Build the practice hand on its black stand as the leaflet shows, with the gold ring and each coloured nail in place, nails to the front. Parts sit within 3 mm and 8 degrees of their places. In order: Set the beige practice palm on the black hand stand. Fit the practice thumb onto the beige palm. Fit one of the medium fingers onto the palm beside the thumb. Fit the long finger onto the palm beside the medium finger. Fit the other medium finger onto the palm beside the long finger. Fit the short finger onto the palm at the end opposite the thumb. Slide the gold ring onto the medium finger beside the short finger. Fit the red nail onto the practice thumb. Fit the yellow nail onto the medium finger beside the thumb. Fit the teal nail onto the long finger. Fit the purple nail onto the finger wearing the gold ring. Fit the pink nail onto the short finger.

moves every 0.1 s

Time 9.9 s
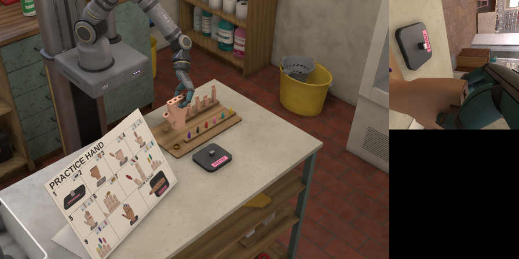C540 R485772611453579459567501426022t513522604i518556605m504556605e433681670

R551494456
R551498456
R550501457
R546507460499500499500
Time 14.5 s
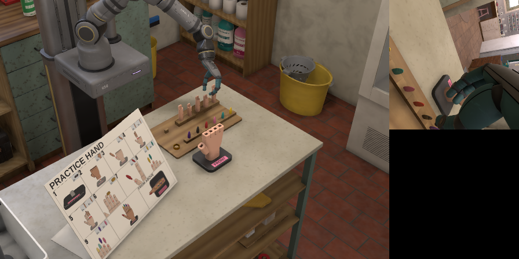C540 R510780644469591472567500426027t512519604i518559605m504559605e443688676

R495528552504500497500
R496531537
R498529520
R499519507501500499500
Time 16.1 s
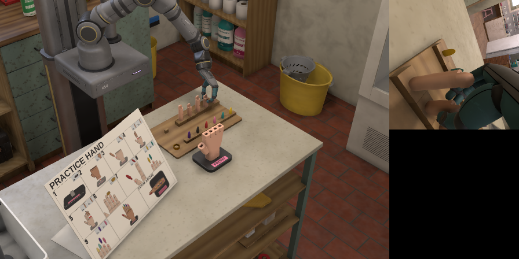C540 R509802660472593475567500426021t513523604i518556605m504558605e452698683

hold
Rt500501500i500498500m500498500
Rt500504500i500496500m500496500
Ri500496500
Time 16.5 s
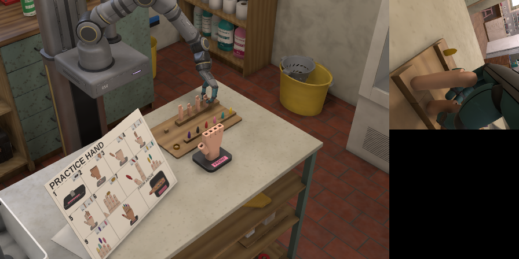C540 R509802660472593475567500426017t513524604i518554605m504554605e452698683

Rt500503500i500496500m500496500
Rt500503500i500496500m500496500
Rt500499500i500495500m500496500
Rt499500500i500499500m500501500
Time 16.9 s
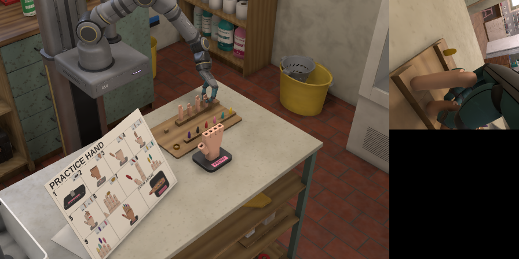C540 R509802660472593475567500426014t513524604i518551606m504551605e452698683

Rt500505499i500498499m500500499
R499498499t501510497i500497498m500500499
R499490499t501509498m500498500
R499480498i499495498m500497499e492489495
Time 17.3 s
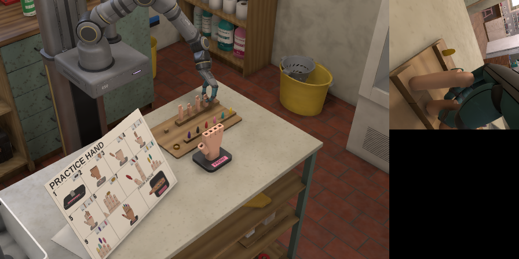C540 R509802660472593475567500426012t513527604i518551605m504552605e452698683

R498468490e485481491
R497462480501500499500
R495460464502500497500i500495499
R493463452504500495500
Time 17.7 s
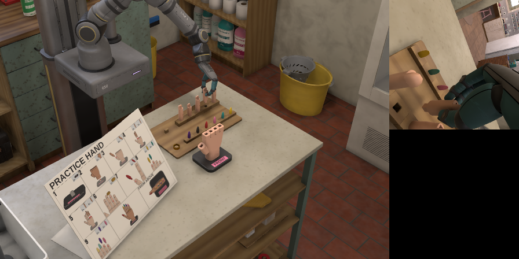C540 R508789652474594476567500426012t513527604i518551605m504552605e445690679

R491468442506500494500
R490472437507500493500
R490476435508501492500
R489478434508501491500
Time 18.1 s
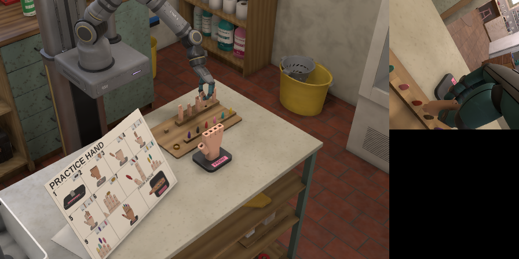C540 R505779631482597485567501426012t513527604i518551605m504552605e436683671

R489480434509501490500
R489481433509500490500
R489483433509500490500
R490484433509500490500
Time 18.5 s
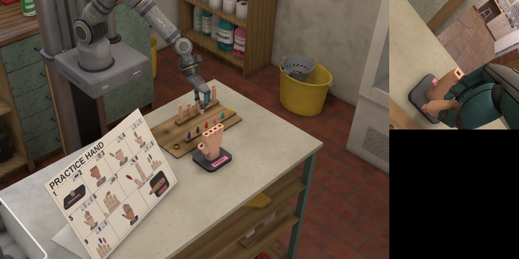C540 R503774612492599494567501425012t513527604i518551605m504552605e429682661

R490486433508500490500
R490488432508500490500
R489493431507500491500
R488499433507500491500
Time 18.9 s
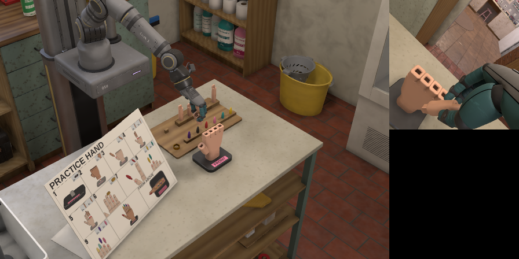C540 R499770587504600505567501425012t513527604i518551605m504552605e421687645

R489511441506500493500
R491521453504500495500
R496527471502500497500
R500526487
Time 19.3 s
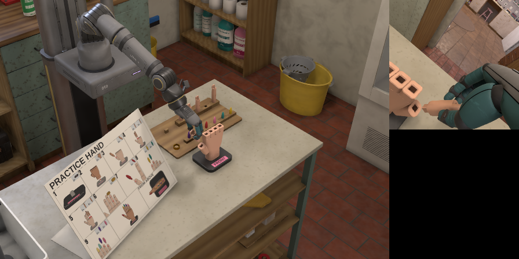C540 R497777572510599510567501426012t513527604i518551605m504552605e417700632

R502518497
hold
hold
hold
hold
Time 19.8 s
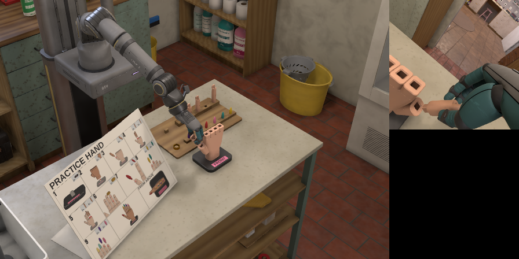C540 R497780572510599509567500425012t513527604i518551605m504552605e418702631

hold
hold
R500499501
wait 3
R500502501501500498500
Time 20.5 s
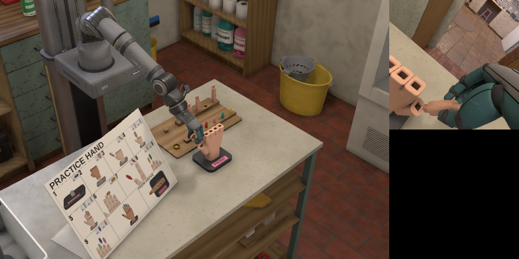C540 R498780572510599509567500425012t513527604i518551605m504552605e418702631

R501504503502501497500
R503507504502501497500
R505509505
R505511505
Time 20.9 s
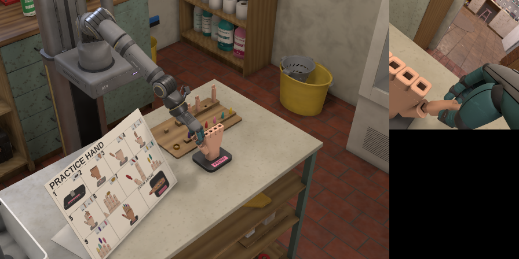C540 R499782573513599511566500425012t513527604i518551605m504552605e418703631

R505512505
hold
hold
hold
R500500500
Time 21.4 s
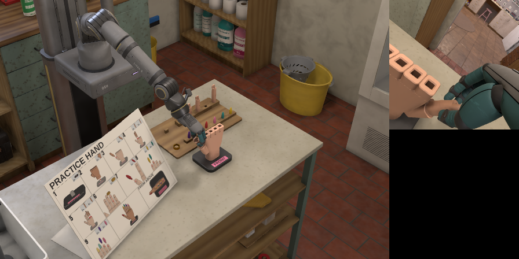C540 R500785574513599511566500425012t513527604i518551605m504552605e420704631

hold
Rt501505499i500496499m500498500
Rt500502500i500499500m500499500
Rt500499500i500501500m500501500
Rt500499500i500501500
Rt500498500i500502500m500502500
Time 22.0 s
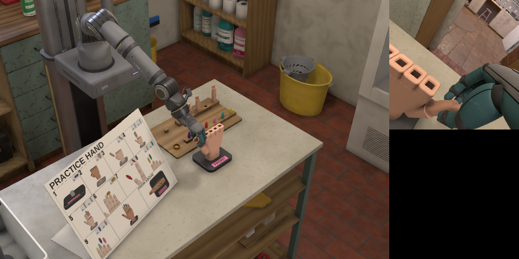C540 R500785574513599511566500425015t513525604i518553605m503553605e420704631

Rt500498500i500502500m500503500
Ri500502500
Ri500502500
R499498500t500498500i500503500m500502500
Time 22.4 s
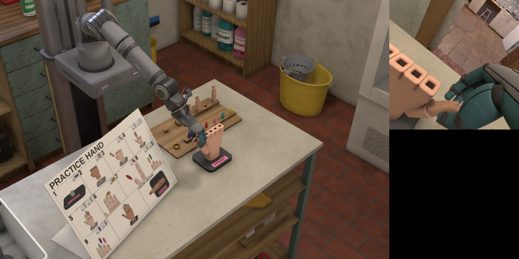C540 R500785574513599511566500425019t512523604i518555605m503555605e420704631

R498490501t500496500i500505500m500504500
R496480505499500501500t500496500e492487505
R494473520497500503500e495470518
R491472537494499507500
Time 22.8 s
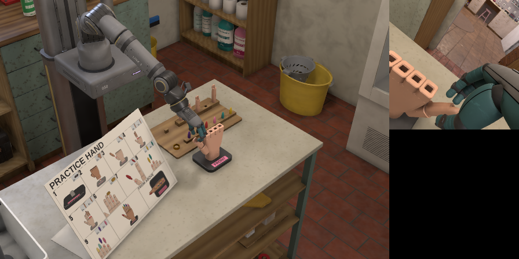C540 R499779578511599509566499425027t512520604i518559605m503559605e418700633

R488479553491499511500
R486486562488500515500
R486493564486500517500
R486496563485500517500
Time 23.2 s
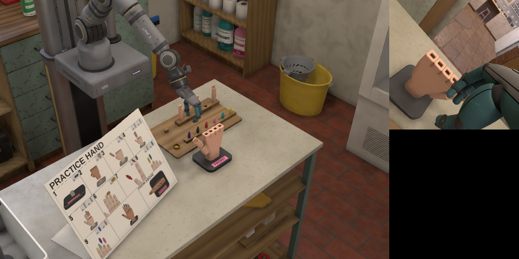C540 R494775595497600497567500425027t512520604i518560605m503559605e424683653

R487500562485500517500
R487504561485500518500e509488547
R487508562485500518500e507494536
R486512562485500517500
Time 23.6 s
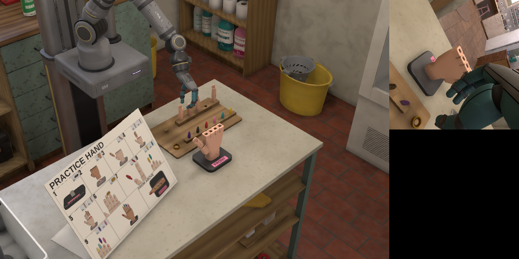C540 R489776616477595480567501426027t512519604i518560605m503559605e428678671

R486520561487500515500
R487526555489500512500
R491531539493500508500
R494530522
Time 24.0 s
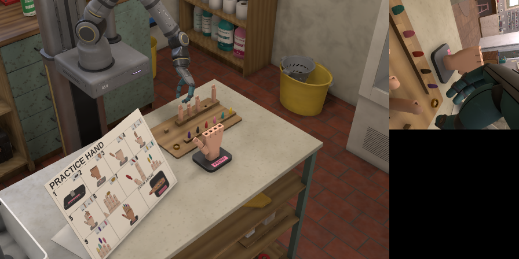C540 R485784636463587467567500426027t512519604i518560605m503559605e434680678

R497521508
hold
hold
hold
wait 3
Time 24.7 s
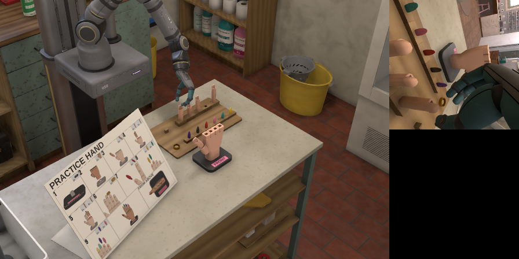C540 R484788637463587467567500426027t512519604i518560605m503559605e437683679

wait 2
R500508499t500502500i500498500
R500516499t501507499i499496499m500499500
R500524499t500502500i500499500m500500501
R500526500500499500500t500505499i500497499m500498500
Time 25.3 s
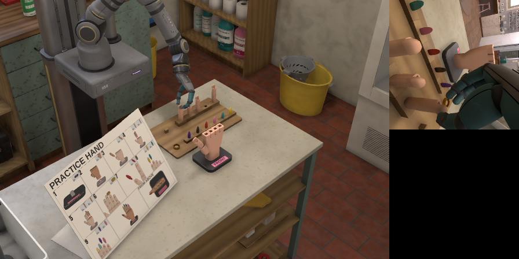C540 R484793637463587467567500426022t513523604i518557605m503559605e440685679

R500524500t500498500i500500501
R499520499
R499512499i500501500
hold
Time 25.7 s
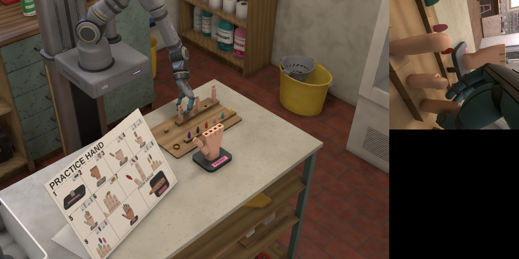C540 R484800637463587466567500426022t513522604i518557606m503557605e445689679

hold
Rt500502500i500497500m500498500
Rt500504500i500496500m500495500
Ri500496500
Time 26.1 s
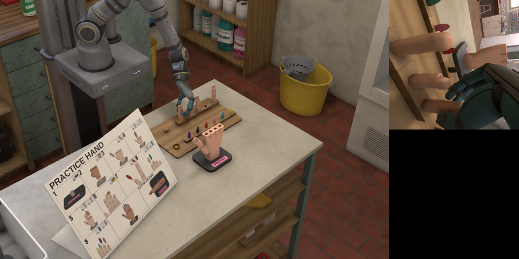C540 R484800637463587466568500426019t513523604i518555605m503555605e445690679

Rt500503500i500496500m500495500
Rt500503500i500496500m500495500
Ri500496500m500495500
Rt499500500i500499500m500500499
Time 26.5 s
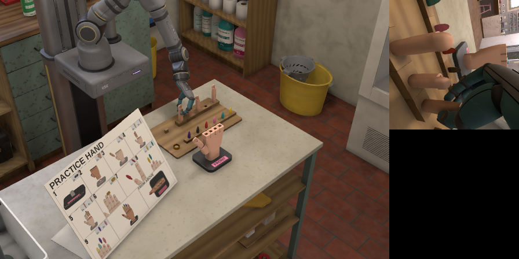C540 R484800637463587466568500426013t513525604i518551605m503550606e445690679

Rt500505499i500498499m500500499
R500499499t501508498i500496499m500499499
R500491499
R500481498t501508498i499495498m500496499
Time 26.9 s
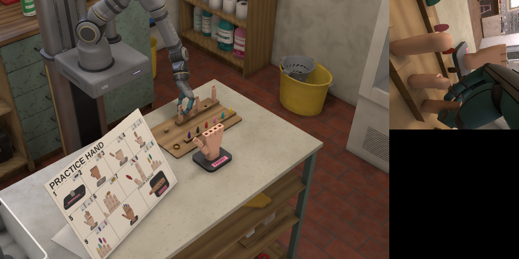C540 R485800637463587467568500426012t513526604i518551606m503551605e445689679

R502468493i499494498
R505460486
R510456474
R514457464
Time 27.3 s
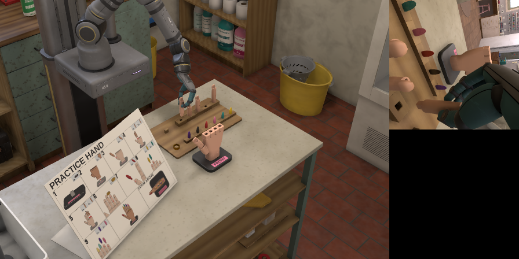C540 R486788633463587467568500426011t513526604i518550605m503550605e438683678

R518460454
R520464449
R521467446
R522470445
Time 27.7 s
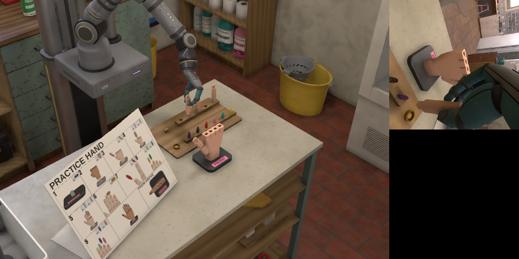C540 R492776619463587467567501426011t513526604i518550605m503550605e435682672

R522472444
R522473444499501500500
R523476443
R523479444
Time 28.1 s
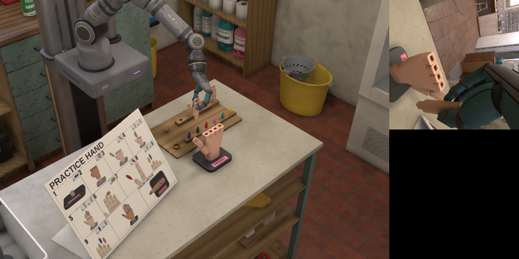C540 R500766598462586467567501425011t513526604i518550605m503550605e438687664

R521487448
R517495456
R511507470
R506514483
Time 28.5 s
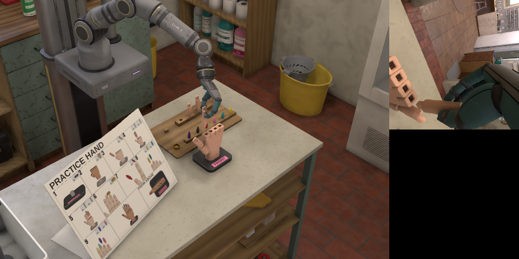C540 R507763582462586467566501425011t513526604i518550605m503550605e442696655

R502513493
hold
R500502500
hold
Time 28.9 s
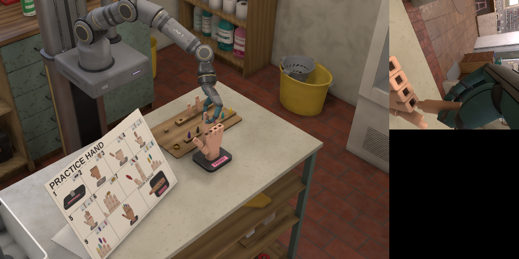C540 R507766581462586467567500425011t513526604i518550605m503550605e443699654

hold
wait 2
R499500500501498499500
R499501500502497498500
R499502501502497498500
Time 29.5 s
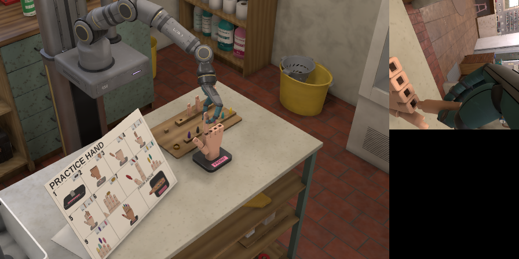C540 R508767581463587467568500427011t513526604i518550605m503550605e443698654

R500504501502497498500
R500507501t499508498i500495499
R500509500
R499511500
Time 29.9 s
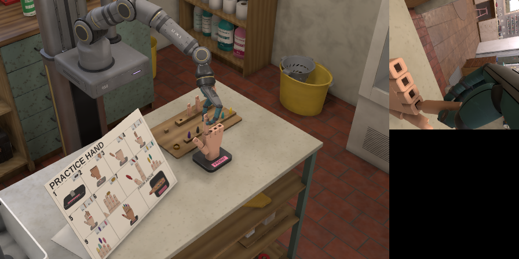C540 R508769581466588467570500428011t512526604i518550606m503550605e442698654

R499511500
R499508500
hold
hold
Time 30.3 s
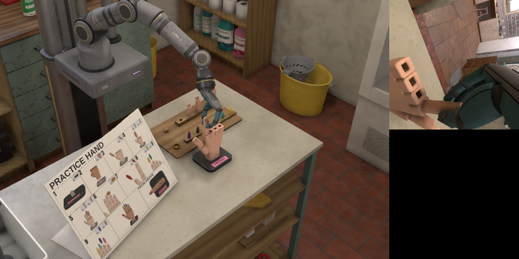C540 R508772581466588467570500428011t512526604i518550606m503550605e443699654

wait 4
R499501500
hold
Rt501508498
hold
hold
Rt501504499i500498499m500499500
Rt499500500i500499500m500499500
Rt500499500i500501500m500501500
Rt500498500i500502500m500502500
R499500499t500498500i500503500m500503500
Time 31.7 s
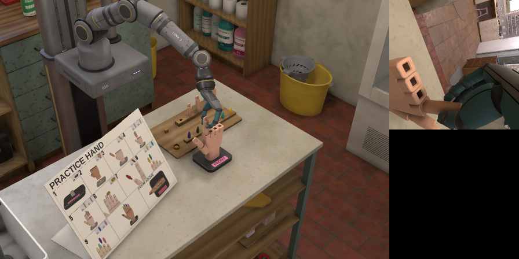C540 R508772581466588467570500428015t512524605i518552606m503552606e443699654

Rt500497500i500503500m500503500
Rt500498500i500504500m500504500
hold
Rt501500500
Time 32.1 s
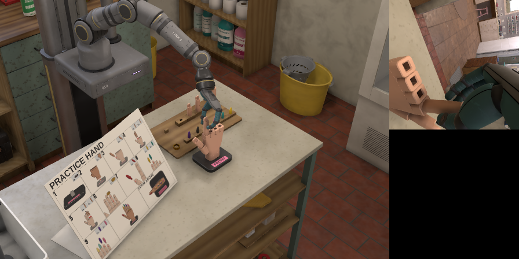C540 R507772581466588467570500428020t512522605i518555606m503555606e443699654

hold
R500494501t501497500i500503500m500503500
R500484502
R501475511
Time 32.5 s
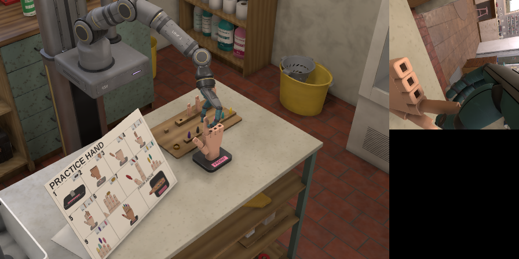C540 R508769582466588467570500428026t513520604i518559606m503559606e443698654

R502470525
R504474542
R506482555500501500500
R507492562500501501500
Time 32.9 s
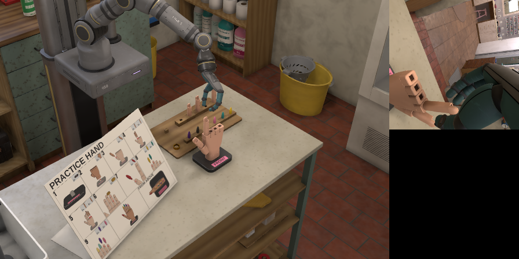C540 R509761596466588467570500428027t513519604i518559606m503559606e440691661

R507500565e499487526
R507506565500501501500e501491524
R507509566500502501500e503495523
R507512566
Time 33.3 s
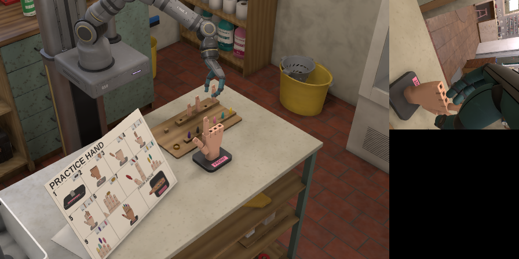C540 R512763619465588467569500427027t513519604i518559606m503559606e440687670

R507513565499501501500
R507514564499501501500
R507515564
R507517564500501501500
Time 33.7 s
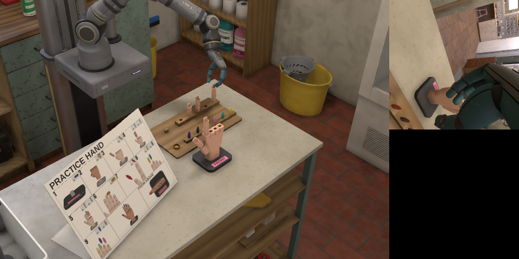C540 R514768638464587466568500427027t513519604i518559606m503559606e443688678

R507520563
R506525560500501501500
R505531555
R504534543500501500500
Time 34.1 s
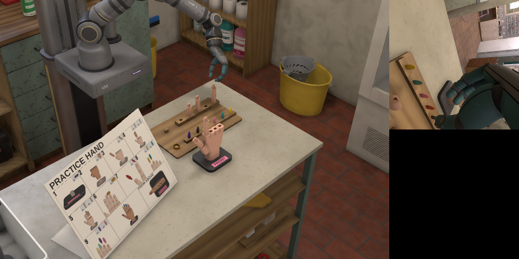C540 R517777662462586467567501426027t513519604i518559606m503559606e448693685

R502533527
R501525513
R500514504
hold
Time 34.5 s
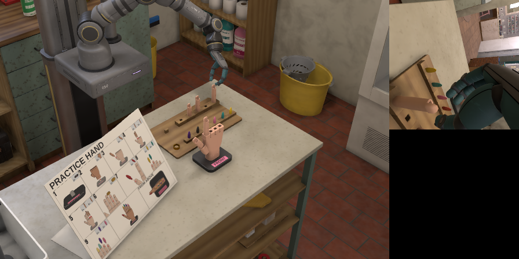C540 R518785667463587467567500426027t513519604i518559606m503559606e452698689

R499501499
hold
hold
R500509499t500503499i500497499m500498499
R500518499t500508499i500494499m501497499
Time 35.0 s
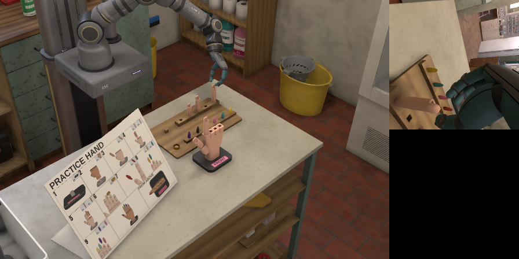C540 R518787667462587467567500426025t513521604i518558605m503558605e452699689

R500528500500499500500t500502500i500498500m500499500
R500530500t500504500i500497500m500499500
R499528500t500498500i500502500
R499522499t500498500
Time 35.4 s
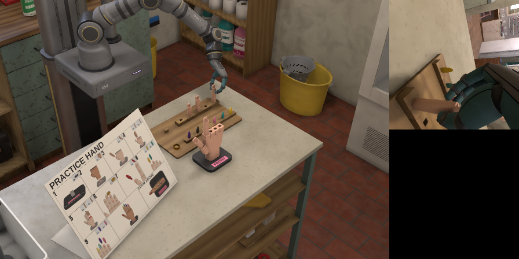C540 R518797667463586466567500426020t513524604i518556605m503557605e455704690

R499514499
hold
hold
Rt500502500i500498500m500498500
Rt500504500i500496500m500496500
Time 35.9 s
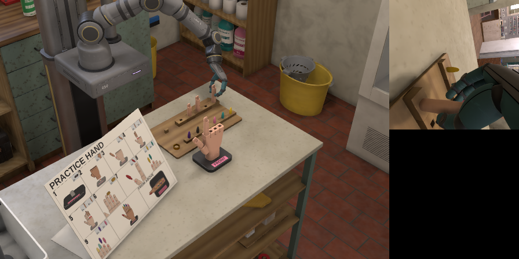C540 R518799667463586466567500426022t513522604i518557605m503556605e456706690

Rm500496500
Rt500503500i500496500m500495500
Rt500503500i500496500m500495500
Rt500501500i500496500m500495500
